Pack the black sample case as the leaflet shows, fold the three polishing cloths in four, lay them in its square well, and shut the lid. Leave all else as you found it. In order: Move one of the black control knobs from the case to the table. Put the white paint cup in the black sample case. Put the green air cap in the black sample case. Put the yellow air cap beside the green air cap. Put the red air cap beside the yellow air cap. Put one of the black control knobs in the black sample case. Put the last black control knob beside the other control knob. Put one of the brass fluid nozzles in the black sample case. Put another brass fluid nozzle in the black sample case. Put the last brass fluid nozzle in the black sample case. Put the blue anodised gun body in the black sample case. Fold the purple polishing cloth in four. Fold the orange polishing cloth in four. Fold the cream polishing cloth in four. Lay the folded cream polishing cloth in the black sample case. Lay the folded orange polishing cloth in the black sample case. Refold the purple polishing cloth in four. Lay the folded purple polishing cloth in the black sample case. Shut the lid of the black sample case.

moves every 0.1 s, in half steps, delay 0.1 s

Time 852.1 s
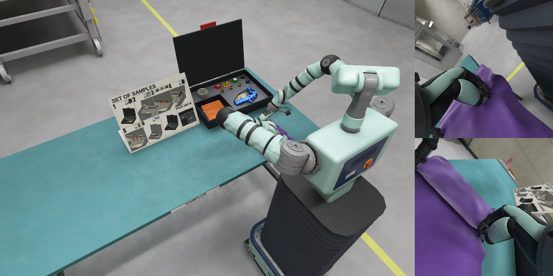C548 R575791530497600499410496456000t513537602i518546604m504546604e641691535 L594791492503600502410503456000t513463602i517452604m504452604e518703459

R499476498 L499478498
R499474498 L501476497
R497472499 L499474498
R493472498 L495472497
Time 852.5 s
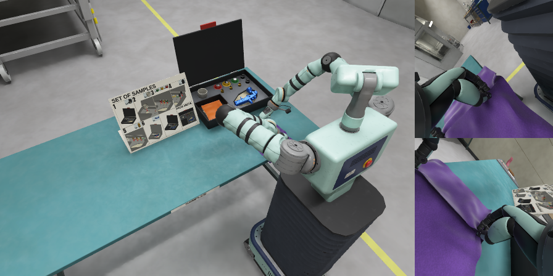C548 R575787531497600499410497456000t513537602i518546604m504545604e641688534 L593787492502600502410503456000t513463602i517452604m504452604e518699459

R487470500500498500500 L490470501
R481466500 L484466503500498500500
R475462502500496500500 L480464502500496500500
R473462501 L479464501500496500500
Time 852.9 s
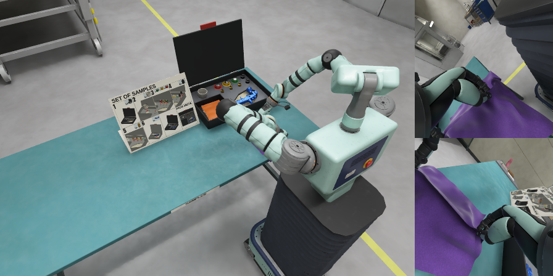C548 R572781531497600499411497455000t513537602i518546604m504545604e639683532 L591781493502600502411503455000t513463602i517452604m504452604e518691458

R472462499500498500500 L479462501498496501500
R473462502500496500500 L478462503
R475462502 L478464503500498500500
R475464500501498502500 L478466503500496500500
